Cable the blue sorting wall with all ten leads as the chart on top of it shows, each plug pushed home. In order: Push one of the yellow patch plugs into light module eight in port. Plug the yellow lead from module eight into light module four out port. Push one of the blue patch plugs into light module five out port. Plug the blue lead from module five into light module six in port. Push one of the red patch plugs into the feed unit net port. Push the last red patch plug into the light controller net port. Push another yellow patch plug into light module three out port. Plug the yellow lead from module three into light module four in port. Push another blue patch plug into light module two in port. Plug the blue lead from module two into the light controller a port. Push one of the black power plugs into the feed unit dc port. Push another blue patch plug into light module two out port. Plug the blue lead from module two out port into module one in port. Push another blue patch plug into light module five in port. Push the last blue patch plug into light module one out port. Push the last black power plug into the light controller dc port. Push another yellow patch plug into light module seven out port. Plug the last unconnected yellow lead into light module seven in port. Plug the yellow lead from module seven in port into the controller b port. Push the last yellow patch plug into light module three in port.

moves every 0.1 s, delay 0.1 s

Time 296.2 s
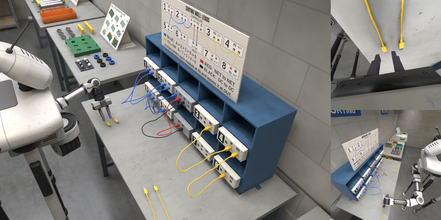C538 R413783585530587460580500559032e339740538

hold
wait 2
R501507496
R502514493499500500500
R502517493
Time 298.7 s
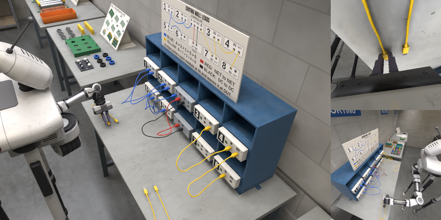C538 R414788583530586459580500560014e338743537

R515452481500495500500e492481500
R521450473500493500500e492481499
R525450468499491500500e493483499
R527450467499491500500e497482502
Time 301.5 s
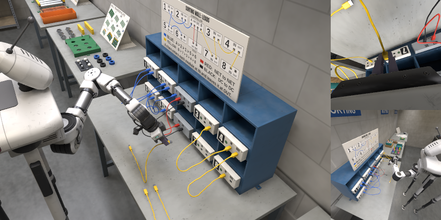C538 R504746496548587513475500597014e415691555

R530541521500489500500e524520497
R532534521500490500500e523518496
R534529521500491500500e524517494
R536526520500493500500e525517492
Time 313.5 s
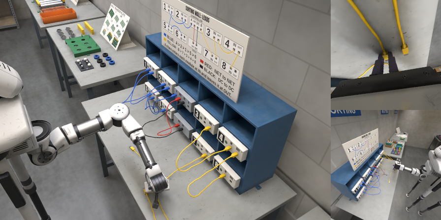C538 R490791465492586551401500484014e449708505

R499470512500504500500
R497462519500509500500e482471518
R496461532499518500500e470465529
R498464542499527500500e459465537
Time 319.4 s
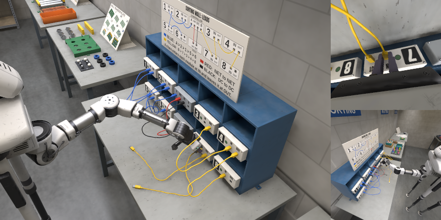C538 R547774513545585526451499587014e435708523

hold
hold
R500501500
hold
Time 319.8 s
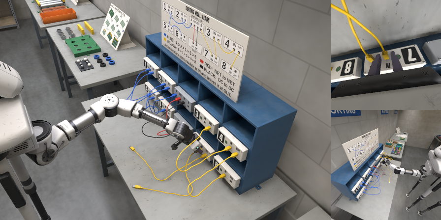C538 R547774513546585526451499587028e435708523

R494494496500500501500
R486486492
R474482485
R464485480499501500504e479481515
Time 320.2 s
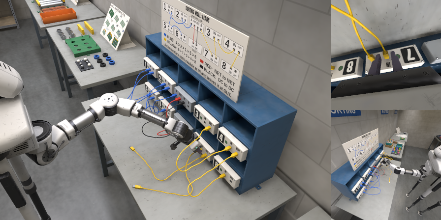C538 R544772511545585526451499587028e433706524

R453487476499506501500e469478520
R444487475499513501500e460478524
R438487476499521502500e449481528
R436487478499527502500e444486527
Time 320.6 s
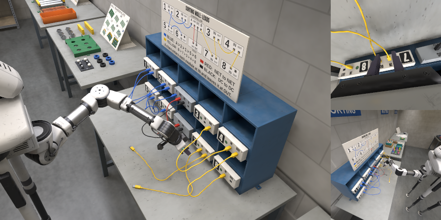C538 R526766502547586522458499591032e421698532

R440487479499533503500e443491524
R446489480499536502500e445496520
R456492481499538501500
R466495482500538501500
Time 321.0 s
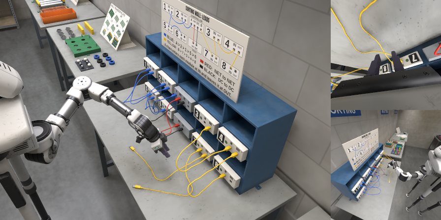C538 R502761494549587501499499600032e399693542

R474497483500539501500
R478498483500539500500e484522508
R479498484499538500500e490523506
R479498484499538500500e496522504
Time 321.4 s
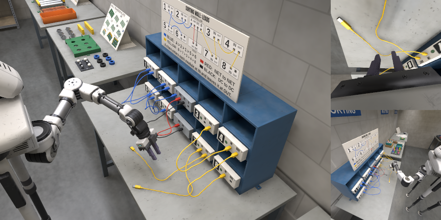C538 R490760487542588476550499587032e388700546

R479498483500538500500e501523503
R479498484500538500500e507521501
R479498484500538500500
R480499485500538500500
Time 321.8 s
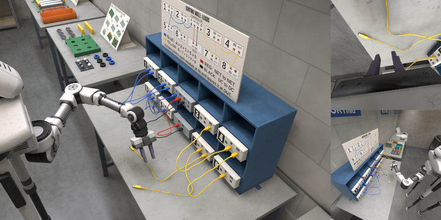C538 R482759480524588458587500550032e387709547

R483501486500538500500e521513496
R486504487500538500500e526511494
R489507489500538500500e530510493
R492508491500537500500e532508490
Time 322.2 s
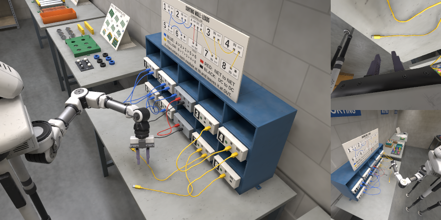C538 R475759475499587452600500499032e395715546

R494509492500537500500e533506488
R495509492500538500500e535504486
R494509492500538500500
R494510492500538500500
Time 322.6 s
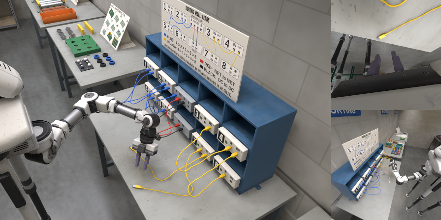C538 R472762471475587458586500449032e408718541

R495508492500537499500e529501484
R495510492500537499500e529487483
R495513493501535499500e527477482
R496518494501533500500e525478482
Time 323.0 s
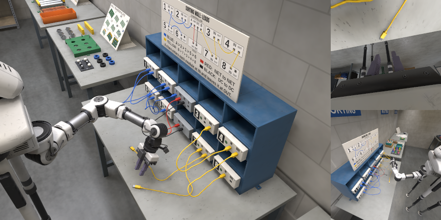C538 R470766468457587476549500413032e421718535

R499526496500528500500e521493484
R502532498500524500500e518507486
R502533499500517499500e512515491
R502524499500511499500e508511494
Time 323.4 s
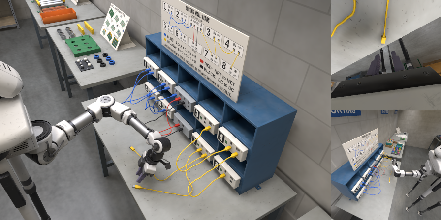C538 R469775466451587496510500400032e430714528

R501514500500506499500
R500507500
R501502500500501500500
hold
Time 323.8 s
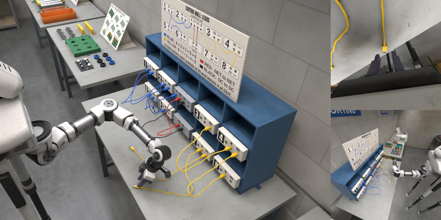C538 R469782466452587501499501400032e432717526

hold
hold
R496509501500499501500
R493517501499499503500
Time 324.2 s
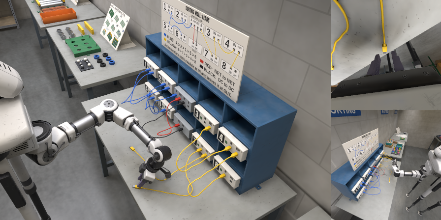C538 R470783466451587501498500400032e432717526

R492520502
R495517501500500502500
R497514501e502505498
R499512500e502503498
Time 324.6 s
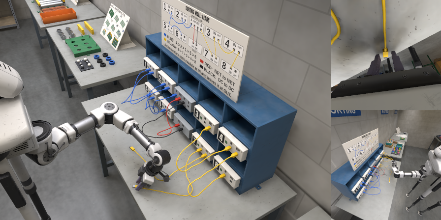C538 R467790467448586500499500400032e431722527

R500507500
R500505500500500500468
hold
hold
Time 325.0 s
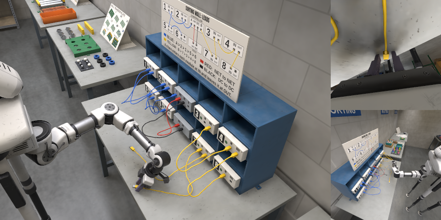C538 R467791467448585501499501400032e432722526

hold
hold
hold
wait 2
R500494499
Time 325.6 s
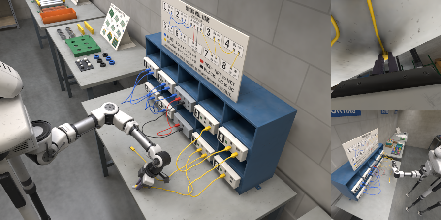C538 R467791467448585501499501400014e432722526

R500482499499499500500
R501465500499497499500e496478505
R501454502500495499500e494460505
R503443504500491499500e491452505
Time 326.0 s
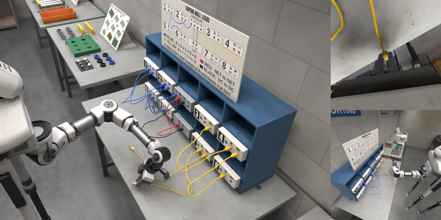C538 R467782467449586499501500400014e431719527

R503438506500487500500e487458506
R504435507499484500500e484466507
R504435509500480500500e480467508
R505439511500474500500e475470510
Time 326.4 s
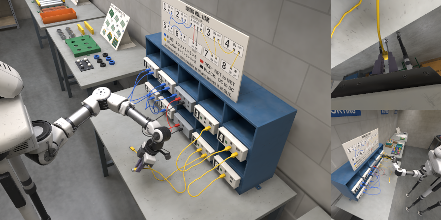C538 R468758469451586489520499402014e426702530

R504445515500468500500e471472511
R504457517499465500500e467484515
R503467518500464501500
R503475517499464501500
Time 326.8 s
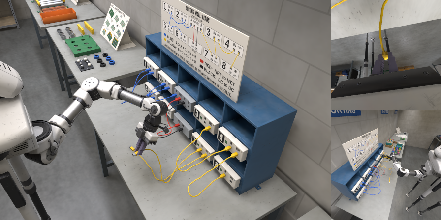C538 R470737475461587470560499420014e414691534

R503477517500464501500
R503478518500463500500e464499514
R503478518500463500500e464503513
R504481519499464500500e466509513
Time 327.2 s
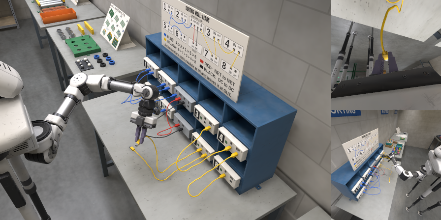C538 R471728482480587454592500460014e400688540

R505484520499464501500e468506510
R507488521499464501500e467497506
R509492521500463500500e468499505
R510495522500464500500e472501504
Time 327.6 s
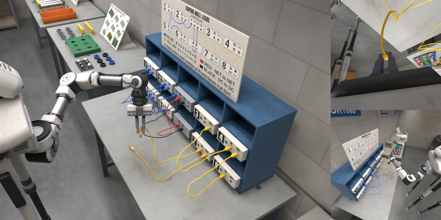C538 R474722490505586450600500510014e387690544

R511497523500464500500
R511497523500464501500
R510497522500463500500e477492498
R511498523500463500500e481493498
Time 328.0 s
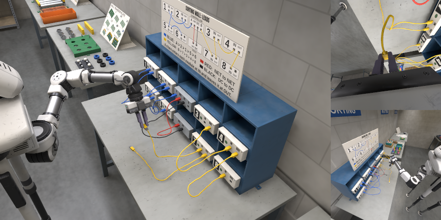C538 R478720499528587459582500557014e376688544

R513499524500463500500e487496499
R515499525500464500500e495497499
R517501525499464500500e500497499
R520503526499463500500e508497499
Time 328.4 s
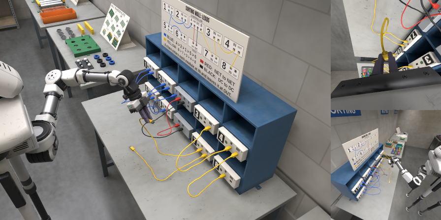C538 R483720509545586478544500590014e370686544

R522504527500463501500e516498499
R524504528500463501500e522499499
R526505529500463500500e529502499
R534509532500465500500e538502497
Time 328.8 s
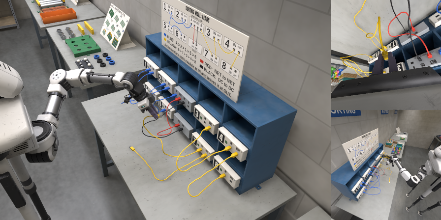C538 R493721520550587503494501600014e376685543

R541512534500468500500e547509496
R543512532500476500500e547510494
R540511528500484500500e541508492
R535507524500491500500
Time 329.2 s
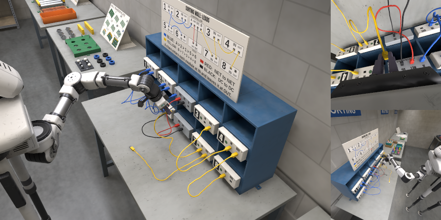C538 R508726533545587522456501590014e393688542

R531504519500495500500
R525503514
R518502510
R510501506
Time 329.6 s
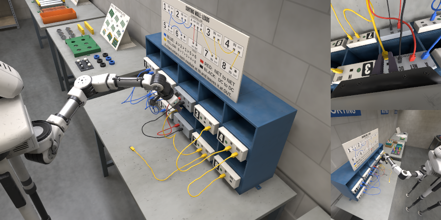C538 R520727540543587524450501587014e405691539

R505500503
hold
R501500500
hold
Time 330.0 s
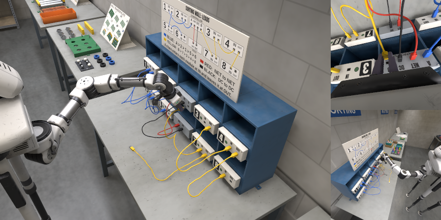C538 R522727541544587524450501587014e408692538

hold
R505499502501500500500
R509499504502500499500
R510499504
R507500504
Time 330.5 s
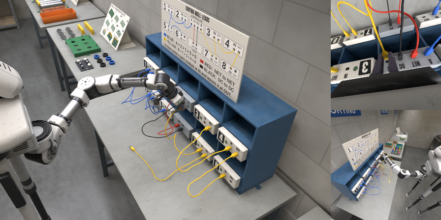C538 R524727542544586526450500587014e409692537

R506500503
R506500504e505498497
R507500503
R507500504
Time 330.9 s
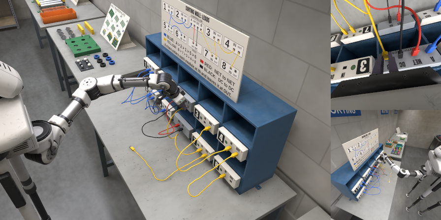C538 R527727544544586526450500587014e412692536

R508501505501500499500
R509502506
R510502506
R510502506501500499500
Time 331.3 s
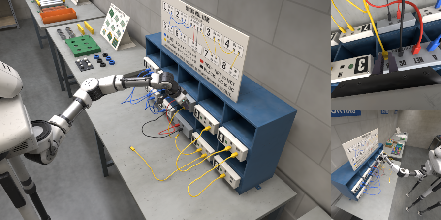C538 R529727545544586526451499587014e414692535

R511502507
R512503507501500497500
hold
R511503507
R508502505
